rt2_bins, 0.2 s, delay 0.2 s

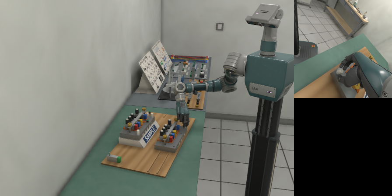R 126 -433 70, 0 -1 -100, 63 77 -1, 21, tips 15 28 124, 24 65 125, 6 65 125, -10 40 65, -21 38 58. Base. Camera 1581 572 959, -69 -62 -38, -67 74 -1

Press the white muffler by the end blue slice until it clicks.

0 128 128 132 129 129 128 228 128 129 129 128 126 128 129 126 128 128 128 128 128 128 128 128 128 128
